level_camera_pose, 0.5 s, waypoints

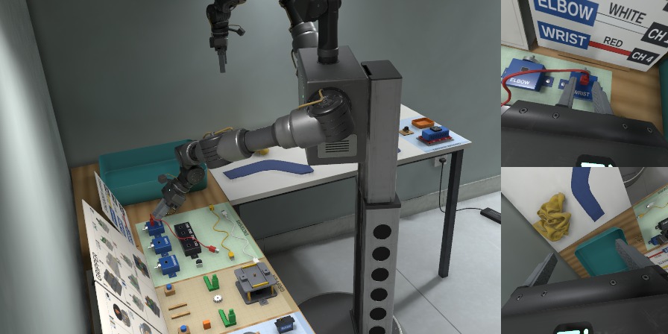R -151 618 2108, 0 100 0, -1 0 -100, 110. L -406 1014 1636, -68 70 -24, -34 0 94, 30. Base. Camera 1074, -3 46 89, 100 7 0
R462655777500600500499500400110 L398754659432570476466500594030 B500500500

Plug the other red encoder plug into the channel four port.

R462654777500600500499500400110 L406743659457589485470502595040
